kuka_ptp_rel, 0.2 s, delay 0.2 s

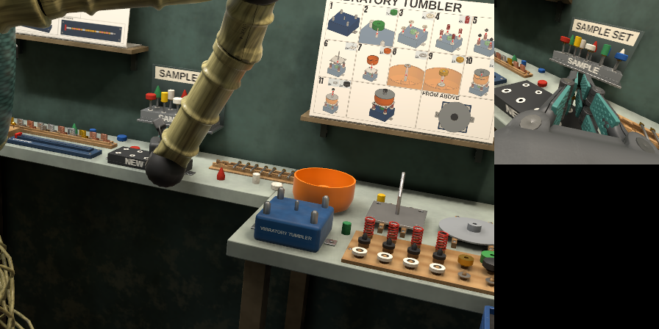R joints 105 22 19 125 -75 71 -24, 565 19 78, 39 92 0, 92 -39 -1, 9. Torso joints 714. Camera -31 -1448 520, 47 83 -30, 88 -47 8

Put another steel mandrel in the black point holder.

PTP_REL {A1 0.38, A2 0.03, A3 -0.23, A4 0.33, A5 0.19, A6 -0.27, A7 -0.23}
GRIP(23.5)
